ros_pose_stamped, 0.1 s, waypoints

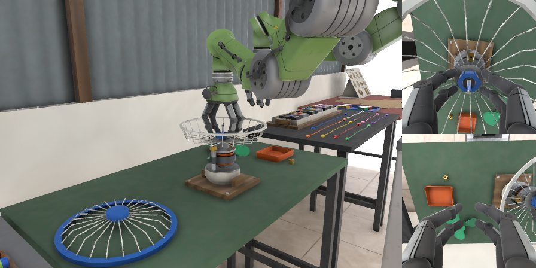R 407 -206 998, 0 0 -100, 0 100 0, 21, tips 18 -18 147, 18 19 147, -18 19 147, -18 -19 147. L 408 7 930, 0 0 -100, 100 5 0, 44, tips 19 30 146, 18 -30 147, -18 -30 147, -18 30 146. Base. Camera -148 732 1143, 65 -73 -23, -75 -66 -1
right_pose: {position: {x: 0.4068, y: -0.2061, z: 0.9981}, orientation: {x: 0.001, y: 1.000, z: 0.001, w: 0.001}}
right_gripper: {position: 0.0212}
right_thumb: {thumb_x: 0.0180, thumb_y: -0.0183, thumb_z: 0.1468}
right_index: {index_x: 0.0184, index_y: 0.0189, index_z: 0.1467}
right_middle: {middle_x: -0.0184, middle_y: 0.0189, middle_z: 0.1468}
right_ring: {ring_x: -0.0184, ring_y: -0.0190, ring_z: 0.1466}
left_pose: {position: {x: 0.4083, y: 0.0071, z: 0.9299}, orientation: {x: -0.690, y: -0.723, z: 0.002, w: 0.001}}
left_gripper: {position: 0.0439}
left_thumb: {thumb_x: 0.0188, thumb_y: 0.0298, thumb_z: 0.1461}
left_index: {index_x: 0.0184, index_y: -0.0301, index_z: 0.1467}
left_middle: {middle_x: -0.0184, middle_y: -0.0303, middle_z: 0.1466}
left_ring: {ring_x: -0.0184, ring_y: 0.0296, ring_z: 0.1462}
base: {forward: 0.0000, left: 0.0000, turn_left: 0.000}

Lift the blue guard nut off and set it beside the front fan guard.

right_pose: {position: {x: 0.4068, y: -0.2055, z: 0.9973}, orientation: {x: 0.000, y: 1.000, z: 0.002, w: 0.000}}
right_gripper: {position: 0.0215}
right_thumb: {thumb_x: 0.0180, thumb_y: -0.0185, thumb_z: 0.1469}
right_index: {index_x: 0.0184, index_y: 0.0186, index_z: 0.1466}
right_middle: {middle_x: -0.0184, middle_y: 0.0192, middle_z: 0.1469}
right_ring: {ring_x: -0.0184, ring_y: -0.0193, ring_z: 0.1467}
left_pose: {position: {x: 0.4084, y: 0.0073, z: 0.9293}, orientation: {x: -0.831, y: -0.557, z: 0.002, w: 0.002}}
left_thumb: {thumb_x: 0.0188, thumb_y: 0.0290, thumb_z: 0.1461}
left_index: {index_x: 0.0184, index_y: -0.0308, index_z: 0.1463}
left_middle: {middle_x: -0.0184, middle_y: -0.0305, middle_z: 0.1459}
left_ring: {ring_x: -0.0184, ring_y: 0.0293, ring_z: 0.1461}
base: {forward: -0.0002, left: -0.0001, turn_left: 0.000}
